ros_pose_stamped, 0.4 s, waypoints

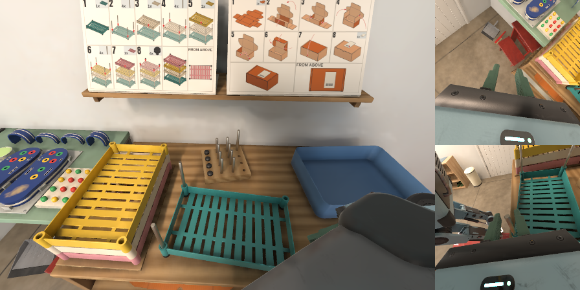R 202 -312 197, 29 82 -49, 94 -34 -1, 28. L 368 494 334, 61 4 -79, 8 -100 0, 35. Base. Head -27 40. Camera 159 -39 631, 68 -35 -64, -45 -89 0
right_pose: {position: {x: 0.2021, y: -0.3124, z: 0.1970}, orientation: {x: -0.707, y: -0.493, z: -0.413, w: 0.294}}
right_gripper: {position: 0.0285}
left_pose: {position: {x: 0.3680, y: 0.4935, z: 0.3338}, orientation: {x: -0.947, y: -0.037, z: -0.320, w: 0.011}}
left_gripper: {position: 0.0351}
base: {forward: 0.0000, left: 0.0000, turn_left: 0.000}
head: {pan: -0.471, tilt: 0.699}

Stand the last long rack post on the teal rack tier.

right_pose: {position: {x: 0.2255, y: -0.3458, z: 0.2075}, orientation: {x: -0.716, y: -0.475, z: -0.421, w: 0.289}}
left_pose: {position: {x: 0.3678, y: 0.4937, z: 0.3337}, orientation: {x: -0.947, y: -0.037, z: -0.320, w: 0.011}}
base: {forward: 0.0000, left: 0.0001, turn_left: 0.000}
head: {pan: -0.469, tilt: 0.701}
